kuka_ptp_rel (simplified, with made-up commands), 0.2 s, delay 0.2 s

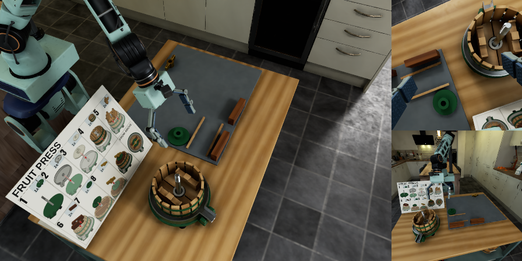R joints -31 37 -47 96 46 35 150, 672 -44 1107, 48 -6 -88, -13 -99 0, 136. Torso joints 448. Base. Camera 948 -500 1867, -25 51 -82, 90 43 0

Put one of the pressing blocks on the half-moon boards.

PTP_REL {A1 3.05, A2 0.43, A3 9.35, A4 2.28, A5 6.35, A6 -10.19, A7 -6.18}
